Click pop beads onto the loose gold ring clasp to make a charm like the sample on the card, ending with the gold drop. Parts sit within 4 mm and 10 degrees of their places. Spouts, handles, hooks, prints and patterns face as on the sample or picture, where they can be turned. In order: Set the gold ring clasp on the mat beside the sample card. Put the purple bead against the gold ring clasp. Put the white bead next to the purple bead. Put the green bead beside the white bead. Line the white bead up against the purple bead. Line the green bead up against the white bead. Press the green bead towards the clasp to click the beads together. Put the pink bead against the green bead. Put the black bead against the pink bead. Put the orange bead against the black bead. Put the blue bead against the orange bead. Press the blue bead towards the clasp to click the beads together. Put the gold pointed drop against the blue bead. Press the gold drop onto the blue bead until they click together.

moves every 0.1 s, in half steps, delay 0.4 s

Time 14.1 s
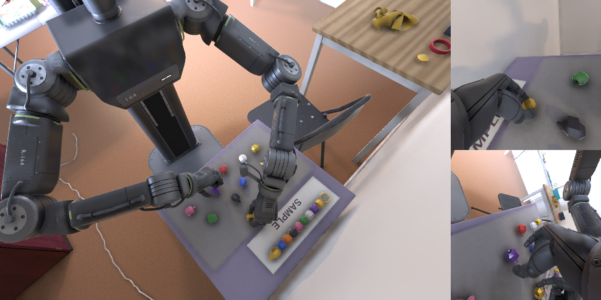C563 R477667302529594481554500584027t513512605i513566605m505537562r491534556l482533550e382617272 L505673280466594499498500600010t513477604i512445605m505463553r492466548l482465543e531632378

R498528503t500505500i500496500 Lt500502500i500498500
R499516502t500504500i500496500 Lt500502500i500498500
Rt500504500i500496500 L497494501t500505500i500494500m500500501r500500501l500500501
Rt500505500i500496500 L497480501t500509500i500491500m500500505r500500503
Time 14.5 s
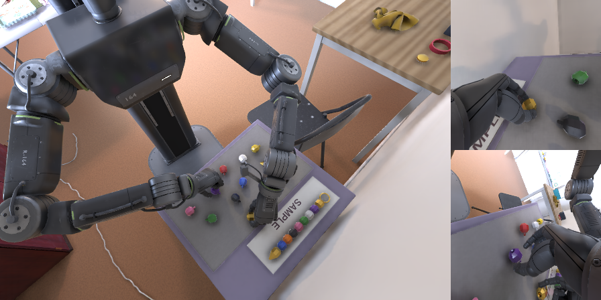C563 R477670302529594481554500584020t513517605i513562605m505537562r491534556l482533550e382618273 L505673280466594500499500600012t513478605i512444606m505463553r492466548l482466543e531632378

R499496502t500505500i500495500 L501464503501502498500t500507500l501501504e509480496
R499480502t500501500i500499500 L512458514503508495500m500500505e518470501
R501464498500496500500t500505498i500494498m500500499r500500499l501500499 L525462529504516489500m500500504r500499503
R515452479500484500500t501510497i502489497m500500497r500500497l501500498 L536484538508522484500
